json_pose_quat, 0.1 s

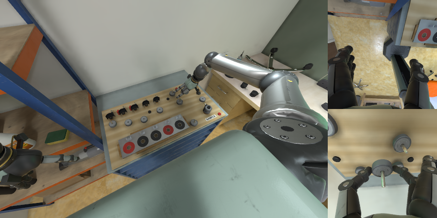R 587 -447 957, 33 6 -94, -7 100 4, 45, tips 0 -33 145, 23 92 138, 0 30 146, -23 92 138. L 347 312 1106, 0 0 -100, 0 -100 0, 126, tips 0 76 145, 23 -74 147, 0 -74 147, -23 -74 147. Base. Camera 120 -32 1555, 52 -25 -81, -43 -90 0
{"right": {"position": [0.587, -0.447, 0.957], "rotation": [0.168, -0.029, 0.985, 0.025], "gripper": 0.045, "thumb": [0.000, -0.033, 0.145], "index": [0.023, 0.092, 0.138], "middle": [0.000, 0.030, 0.146], "ring": [-0.023, 0.092, 0.138]}, "left": {"position": [0.347, 0.312, 1.106], "rotation": [0.001, -1.000, 0.000, 0.001], "gripper": 0.126, "thumb": [0.000, 0.076, 0.145], "index": [0.023, -0.074, 0.147], "middle": [0.000, -0.074, 0.147], "ring": [-0.023, -0.074, 0.147]}, "base": [0.000, 0.000, 0.000]}

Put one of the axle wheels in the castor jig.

{"right": {"position": [0.546, -0.414, 0.962], "rotation": [0.168, -0.045, 0.984, 0.032], "gripper": 0.030, "thumb": [0.000, -0.028, 0.144], "middle": [0.000, 0.024, 0.145]}, "left": {"rotation": [0.000, -1.000, 0.000, 0.001]}}
